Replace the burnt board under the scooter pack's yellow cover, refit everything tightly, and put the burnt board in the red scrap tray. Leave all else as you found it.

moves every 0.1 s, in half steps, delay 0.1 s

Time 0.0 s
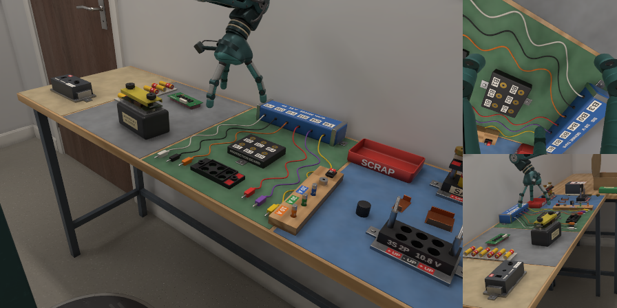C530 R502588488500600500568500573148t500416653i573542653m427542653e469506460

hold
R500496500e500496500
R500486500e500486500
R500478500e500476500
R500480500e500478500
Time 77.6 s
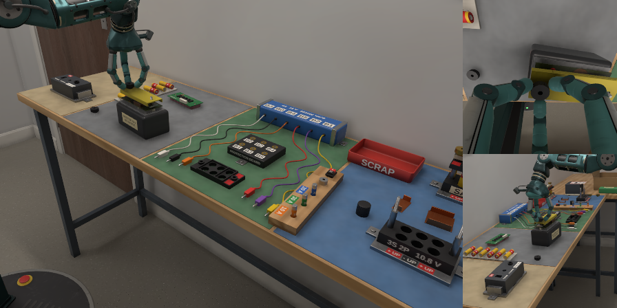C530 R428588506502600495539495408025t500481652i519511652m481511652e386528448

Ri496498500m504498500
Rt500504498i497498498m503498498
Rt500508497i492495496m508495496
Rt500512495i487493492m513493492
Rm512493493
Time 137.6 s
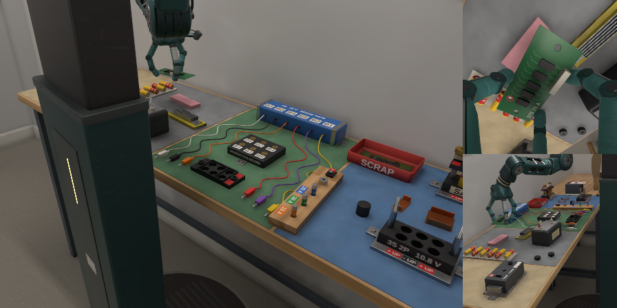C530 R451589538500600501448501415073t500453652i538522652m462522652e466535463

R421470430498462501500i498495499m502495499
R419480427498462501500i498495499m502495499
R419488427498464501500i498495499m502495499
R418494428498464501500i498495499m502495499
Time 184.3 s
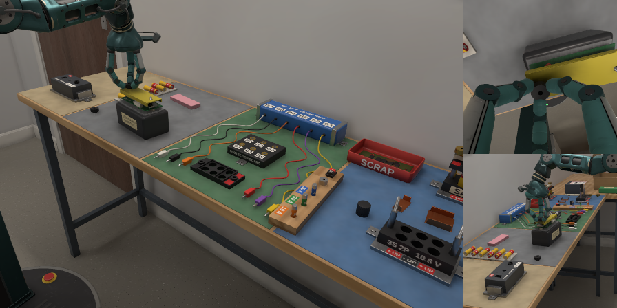C530 R428588506499600494490494401019t500482652i516509651m485509652e382530444

R502498499500552500500t500499500i499500500m501500500
R502500499499496498500i501500500m499500500
R501500497499436498500t500498500i501501500m499501500
R499500498500398500500t500498500i502501500m499501500
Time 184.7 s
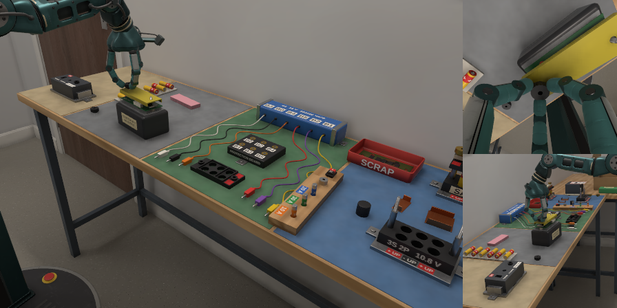C530 R428588506499600494468494405023t500481652i517510652m483510653e379531443

R499500498498384501500t500497500i503502500m498501499
R498500501498382501500t500494500i504502500m495503500
R498500501501382502500i504502500
R498500501501382502500
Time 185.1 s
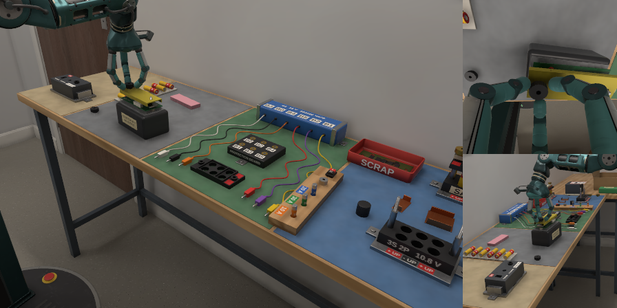C530 R428588506503600494536493407028t500477652i519511652m481511652e386528447

R500500500501384502500t500499500i502501501
R500498500500384500500
R500498500500384500500
R500500500498384501500
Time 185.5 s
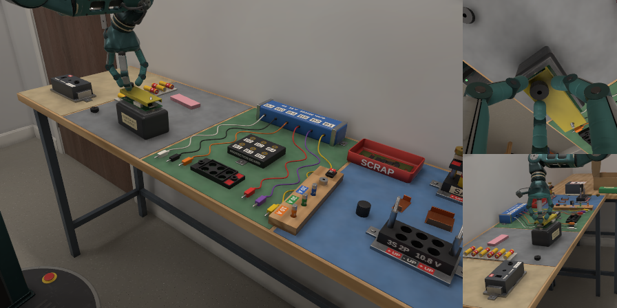C530 R428588506506600499596494474036t500473652i523513653m478513652e394519455

R500500500498384501500
R498498501500384500500
R498498501500382500500
R500498500498382501500
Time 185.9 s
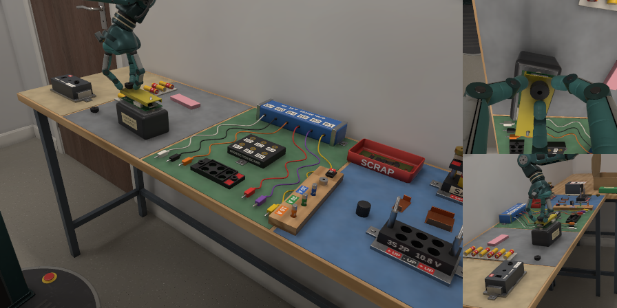C530 R428588506505600503585494552036t500473652i523513653m478513653e399508465

R500498500498384501500
R498500501500384500500
R499500498500384500500
R499500498499384498500
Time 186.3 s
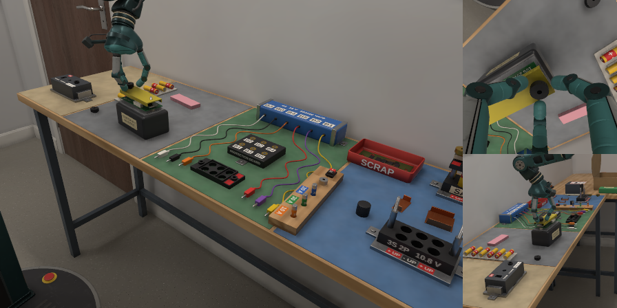C530 R428588506501600506519494598036t500473652i523513653m478513653e395507470

R499500498499384498500
R499500498499384498500
R500500500500384500500
R500500500500384500500
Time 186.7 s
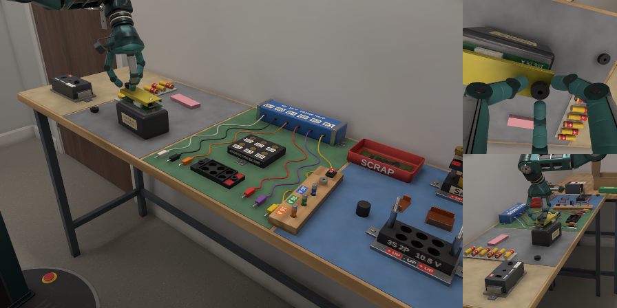C530 R428588506497600505441494581036t500473652i523513653m478513653e386518464

R499500498500384500500
R499500498499408498500
R501500497501452497500
R500500500
